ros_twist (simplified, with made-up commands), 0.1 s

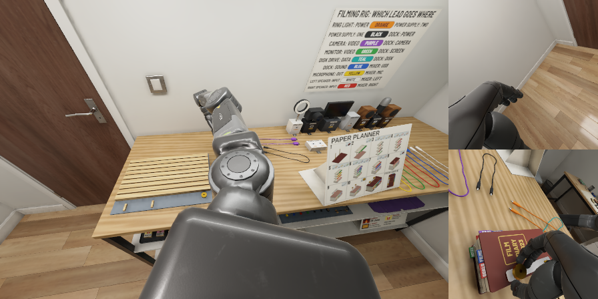R 186 -725 87, 0 0 -100, -84 54 0, 26, tips 15 27 124, 23 67 125, 6 68 125, -9 42 57, -22 41 51. L 271 340 515, 0 0 -100, -100 0 0, 96, tips 15 12 123, 21 -106 124, 4 -106 125, -13 -107 122, -28 -104 102. Base. Head -77 44. Camera 12 -82 623, 15 -70 -69, -97 -22 1

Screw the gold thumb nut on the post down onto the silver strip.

right_twist: {linear: {x: 0.003, y: 0.001, z: 0.015}, angular: {x: 0.00, y: 0.00, z: 1.16}}
right_gripper: {position: 0.028}
right_thumb: {thumb_x: 0.000, thumb_y: 0.000, thumb_z: 0.000}
right_index: {index_x: -0.005, index_y: 0.013, index_z: 0.000}
right_middle: {middle_x: 0.000, middle_y: 0.000, middle_z: 0.000}
right_ring: {ring_x: 0.000, ring_y: -0.002, ring_z: 0.019}
right_little: {little_x: 0.005, little_y: 0.000, little_z: 0.011}
left_twist: {linear: {x: 0.003, y: -0.001, z: 0.000}, angular: {x: 0.00, y: 0.00, z: 0.00}}
left_gripper: {position: 0.096}
left_thumb: {thumb_x: 0.000, thumb_y: 0.000, thumb_z: 0.000}
left_index: {index_x: 0.000, index_y: 0.000, index_z: 0.000}
left_middle: {middle_x: 0.000, middle_y: 0.000, middle_z: 0.000}
left_ring: {ring_x: 0.000, ring_y: 0.000, ring_z: 0.000}
left_little: {little_x: 0.000, little_y: 0.000, little_z: 0.000}
cmd_vel: {linear: {x: 0.000, y: 0.000}, angular: {z: 0.00}}
head: {pan: 0.00, tilt: 0.00}
